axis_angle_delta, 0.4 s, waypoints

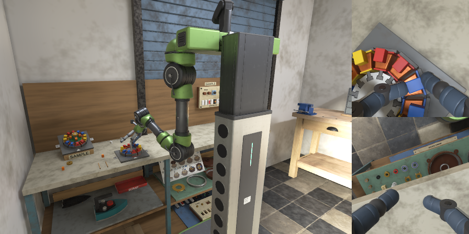R 268 -478 98, 0 0 -100, 24 97 0, 66, tips 0 -21 146, 12 104 128, -12 21 147. L 479 356 68, 32 42 -85, 57 -80 -18, 58, tips 0 20 146, 12 -104 128, -12 -8 142. Base. Camera -701 689 519, 85 -48 -23, -50 -87 -1

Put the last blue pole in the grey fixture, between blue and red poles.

right position: 0.0 -0.1 0.0; gripper: 6.6; thumb: 0.0 0.0 0.0; index: 0.0 0.0 0.0; middle: 0.0 0.0 0.0
left position: -0.1 0.0 -0.7; rotation: -0.84 -0.49 0.21 2.3; gripper: 4.3; thumb: 0.0 -0.7 -0.2; index: 0.0 0.1 0.1; middle: 0.0 0.7 -0.3
base: 0.0 0.0 0.0
